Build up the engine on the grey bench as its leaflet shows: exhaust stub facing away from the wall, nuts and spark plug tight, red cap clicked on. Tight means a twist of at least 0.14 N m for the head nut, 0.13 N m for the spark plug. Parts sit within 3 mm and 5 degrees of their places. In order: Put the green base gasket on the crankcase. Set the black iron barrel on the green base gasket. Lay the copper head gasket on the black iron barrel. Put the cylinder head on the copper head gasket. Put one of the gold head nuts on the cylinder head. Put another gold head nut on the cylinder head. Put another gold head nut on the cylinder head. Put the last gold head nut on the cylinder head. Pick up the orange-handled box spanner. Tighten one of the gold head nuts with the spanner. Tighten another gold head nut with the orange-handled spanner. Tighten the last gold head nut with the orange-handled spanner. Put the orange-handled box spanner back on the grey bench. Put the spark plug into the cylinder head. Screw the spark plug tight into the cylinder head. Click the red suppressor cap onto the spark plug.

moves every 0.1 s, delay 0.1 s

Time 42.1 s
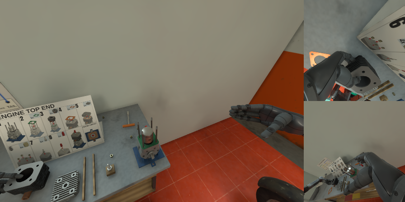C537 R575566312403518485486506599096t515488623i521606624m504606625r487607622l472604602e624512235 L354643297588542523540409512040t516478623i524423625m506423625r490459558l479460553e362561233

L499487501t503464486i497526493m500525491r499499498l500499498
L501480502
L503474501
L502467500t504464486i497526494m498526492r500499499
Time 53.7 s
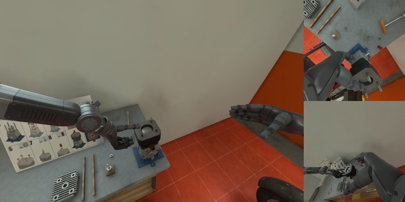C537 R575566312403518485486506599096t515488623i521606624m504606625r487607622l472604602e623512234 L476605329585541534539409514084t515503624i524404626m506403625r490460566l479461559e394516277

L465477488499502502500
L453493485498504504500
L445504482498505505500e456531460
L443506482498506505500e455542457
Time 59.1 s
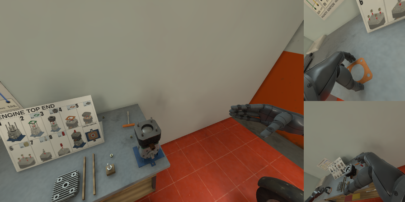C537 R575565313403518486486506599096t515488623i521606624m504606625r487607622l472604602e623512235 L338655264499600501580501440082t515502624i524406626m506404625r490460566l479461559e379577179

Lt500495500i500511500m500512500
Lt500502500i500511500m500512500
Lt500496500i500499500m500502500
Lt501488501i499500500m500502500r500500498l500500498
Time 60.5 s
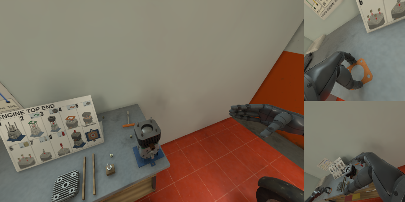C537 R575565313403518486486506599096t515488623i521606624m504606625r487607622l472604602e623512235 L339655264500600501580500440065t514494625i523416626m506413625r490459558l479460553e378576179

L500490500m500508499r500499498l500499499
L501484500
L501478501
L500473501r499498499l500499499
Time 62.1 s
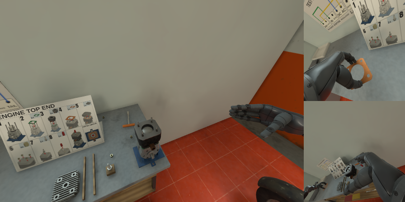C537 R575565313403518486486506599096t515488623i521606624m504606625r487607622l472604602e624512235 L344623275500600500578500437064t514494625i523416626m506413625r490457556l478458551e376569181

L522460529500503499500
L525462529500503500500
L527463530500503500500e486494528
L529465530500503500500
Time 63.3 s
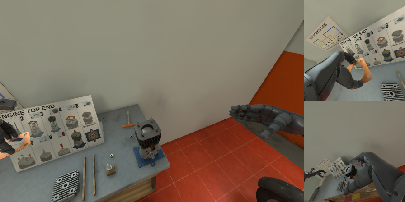C537 R575566312403518486486506599096t515488623i521606624m504606625r487607622l472604602e624512234 L382584309500600500569500428064t514494625i523416626m506413625r490457556l478458551e362550223

L542481527500504500500
L544483527500504500500e508473545
L544485526500504499500
L545486525500504499500
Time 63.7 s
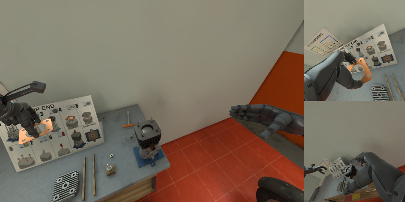C537 R575566312403518486486506599096t515488623i521606624m504606625r487607622l472604602e623512234 L397578318500600500566500425064t514494625i523416626m506413625r490457556l478458551e363543236

L546487524500504500500
L547489524500504500500
L547490523500504500500e524479542
L547493521500504499500e526481539
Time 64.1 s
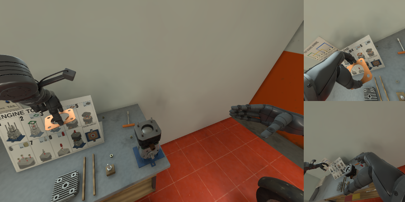C537 R575566312403518486486506599096t515488623i521606624m504606625r487607622l472604602e623512234 L415573327500600500561500421064t514494625i523416626m506413625r490457556l478458551e370534254

L548494520500504499500e528483538
L549496518500505499500e531486538
L550498518500505500500
L550500516501505500500
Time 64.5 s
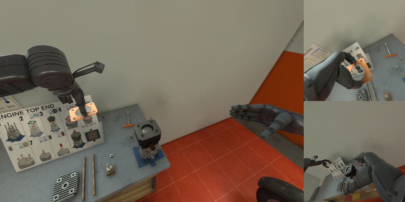C537 R575565312403518486486506599096t515488623i521606624m504606625r487607622l472604602e623512234 L435571335501600500557499418064t514494625i523416626m506413625r490457556l478458551e380527269

L550501515501504500500
L550503513501504499500
L550505511500504499500e539494528
L550508508500505500500
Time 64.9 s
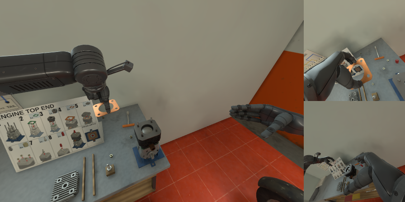C537 R575566312403518485486506599096t515488623i521606624m504606625r487607622l472604602e623512234 L455572341501600500552500415064t514494625i523416626m506413625r490457556l478458551e394525283

L550510506500505500500
L550514502500505499500
L549516499500504499500
L547520494501505500500e538505518
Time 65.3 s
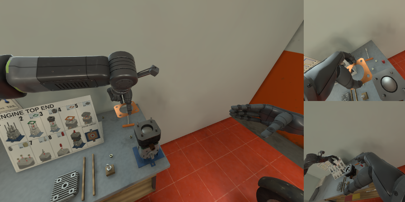C537 R575565312403518485486506599096t515488623i521606624m504606625r487607622l472604602e623512234 L477578343501600499546499411064t514494625i523416626m506413625r490457556l478458551e413525294

L544522489501505500500e536505515
L536524485500504499500e530507512
L527522484500503499500
L514513489
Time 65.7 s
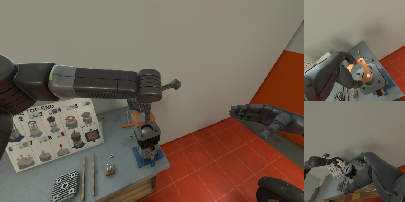C537 R575566312403518485486506599096t515488623i521606624m504606625r487607622l472604602e622512234 L491586339501600500541499409064t514494625i523416626m506413625r490457556l478458551e423527298

L504505494
hold
hold
hold
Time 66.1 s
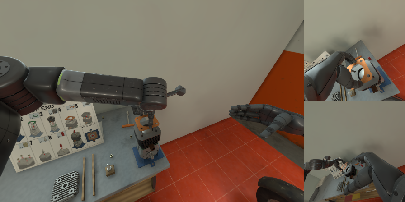C537 R575566312403518485486506599096t515488623i521606624m504606625r487607622l472604602e623512234 L494589336501600500540500408064t514494625i523416626m506413625r490457556l478458551e426528300

hold
hold
L499499499
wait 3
L498502500
L498506500500499501500
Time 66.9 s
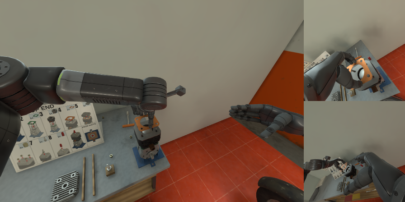C537 R575566312403518485486506599096t515488623i521606624m504606625r487607622l472604602e623512234 L494589336501600500540500408064t514494625i523416626m506413625r490457556l478458551e426528300

L498509500
L499508500
L499505500
hold
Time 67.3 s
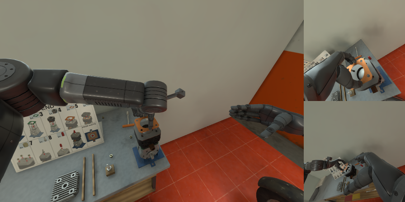C537 R575566312403518485486506599096t515488623i521606624m504606625r487607622l472604602e623512234 L493592336500600500541500409064t514494625i523416626m506413625r490457556l478458551e426530300

hold
hold
L498500500501500500500
L498501500
L498503500
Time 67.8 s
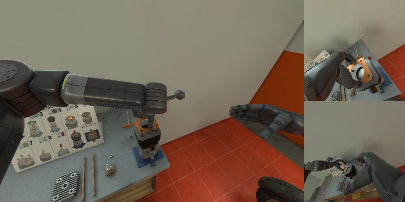C537 R575566312403518485486506599096t515488623i521606624m504606625r487607622l472604602e623512234 L493593337500600501541501409064t514494625i523416626m506413625r490457556l478458551e426530300

L499504499500500499500
L499505499
L499504499
L499503500
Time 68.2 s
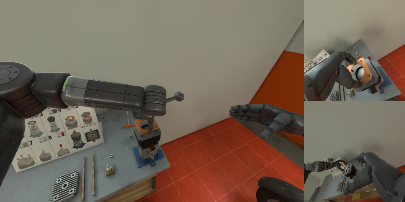C537 R575566312403518485486506599096t515488623i521606624m504606625r487607622l472604602e623512234 L493594336501600501541500409064t514494625i523416626m506413625r490457556l478458551e426531301

hold
hold
hold
L500500499500501500500
L500501499
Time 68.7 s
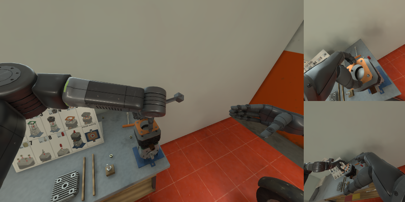C537 R575566312403518485486506599096t515488623i521606624m504606625r487607622l472604602e623512234 L493595337501600501541500409064t514494625i523416626m506413625r490457556l478458551e426532301

L500504499
L499507500
L499510500
L498510500
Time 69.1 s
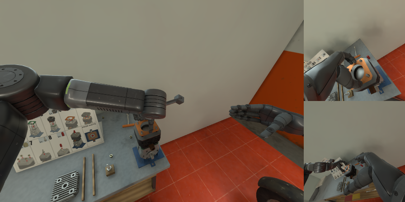C537 R575566312403518485486506599096t515488623i521606624m504606625r487607622l472604602e623512234 L494597336501600501540500408064t514494625i523416626m506413625r490457556l478458551e426533301

L498509500
L499508500
L499505499
L499502499
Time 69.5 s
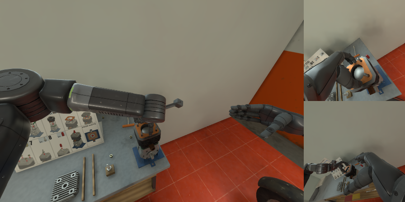C537 R575566312403518485486506599096t515488623i521606624m504606625r487607622l472604602e623512234 L494601336501600501540500408064t514494625i523416626m506413625r490457556l478458551e426535302

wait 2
Lt502486499i500504500m500507499r500500501l500500501
Lt501495500i500498500m500501500r500502503l501501503
Lt501506500i500490500m500493500r500503508l501502507
Lt500510500i500488500m500491500r500502505l500502505
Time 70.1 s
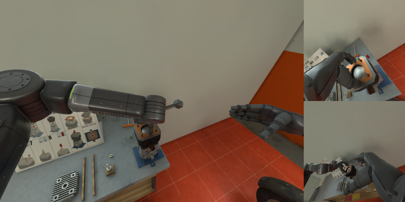C537 R575566312403518485486506599096t515488623i521606624m504606625r487607622l472604602e623512234 L494602336501600501540500408066t515493625i523412626m506411625r490459559l479460554e426536302

Lt500512499m500491500l500501503
Lt500508499m500496500r500500502l500500502
Lt500502500
Lr500500502
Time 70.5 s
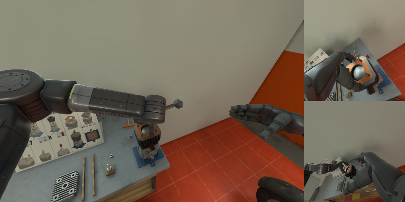C537 R575566312403518485486506599096t515488623i521606624m504606625r487607622l472604602e623512234 L494602336501600501540500408087t515504624i524403626m506403625r490460563l478461558e426536302

Lr500500502l501500501
Ll501500501
hold
L499498500r500500501
L499490500e502491498
L499479500
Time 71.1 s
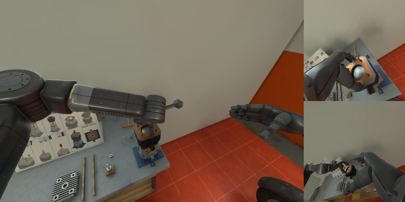C537 R575566312403518485486506599096t515488623i521606624m504606625r487607622l472604602e623512234 L494600336501600501540500408086t515504625i524403626m506403625r490460566l479461559e426535302

L499470499
L499465499
L499467499
L499472500
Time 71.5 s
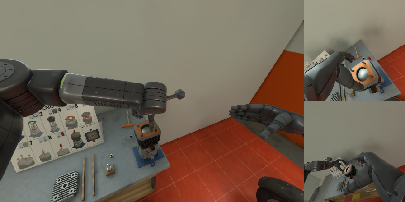C537 R575566312403518485486506599096t515488623i521606624m504606625r487607622l472604602e623512234 L494590336501600501540501408086t515504625i524403626m506403625r490460566l479461559e426530300

L499483500
hold
hold
hold
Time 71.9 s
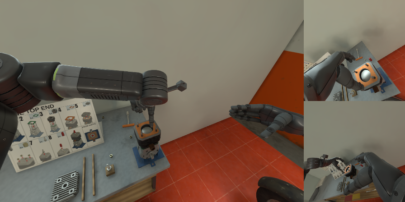C537 R575566312403518485486506599096t515488623i521606624m504606625r487607622l472604602e623512234 L494584336501600501540501408086t515504625i524403626m506403625r490460566l479461559e425526299

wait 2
Lt500504499i500495498m500498499r500500501
Lt499515496i499483493m500489496r499498515l500501507
Lt499524490i498476488m499482493r498476542l499494529
Lt502527483i498477486m498473486r495435545l494462544
Lt502519485i498483487m498481489r499419523l491421522
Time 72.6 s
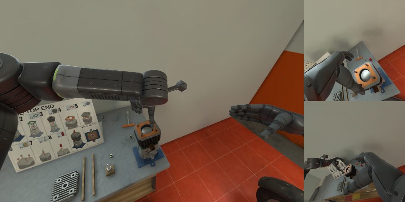C537 R575566312403518485486506599096t515488623i521606624m504606625r487607622l472604602e623512234 L494584336501600501540500408096t514523618i522383617m506389620r488450598l478460579e425527299

Lt500509491i499490492m499486491l491423495
Lm499493495l495456483
Lt499501499r500487493l500488489
L497498499500501500500t500498502i500502502m500503503r500498501l503503503
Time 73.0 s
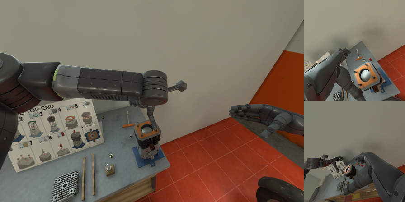C537 R575566312403518485486506599096t515488623i521606624m504606625r487607622l472604602e623512234 L494584336501600501540500408096t515536607i521371607m504371609r488378609l469380589e425527299

L486495494500508500500t500492507i500508507m500510508r500506506l503509508
L473492488500515500500t500488509i500512510m500512510r500511509l501506505
L459492481500522500500t500488508i500512509m500512509r500511508l500505504e443496477
L451494477500525500500t500492506i500509506m500505504r500505503
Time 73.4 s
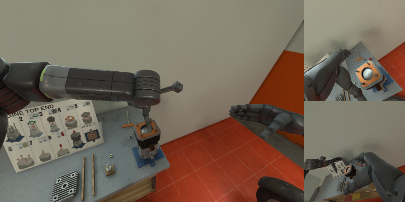C537 R575566312403518485486506599096t515488623i521606624m504606625r487607622l472604602e622512234 L489583334500600501531501405096t515529613i521377613m504378616r488380613l472388597e417526297

L447498475499526500500t500495503i500506504m500505503r500504503
L447501475499525500500t500496502
L447505476499524501500t501500500i500502501m500503501
L448507476500524500500t501489503i500510504m500507502
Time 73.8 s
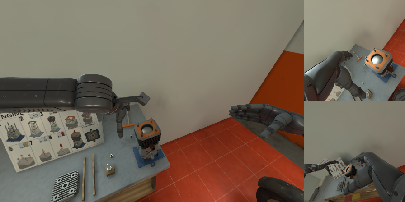C537 R575565312403518486486506599096t515488623i521606624m504606625r487607622l472604602e623512234 L470582325501600500497500400096t515520619i521387620m504386621r488386618l472392600e391529282

L449511476500524500500t500502499i500501500m500501500e447525435
L448514476500524500500t500494502i500503502m500502501
L448516477500523500500t500504499i500495498m500497499l499497498
L449519477499522500500m500498500
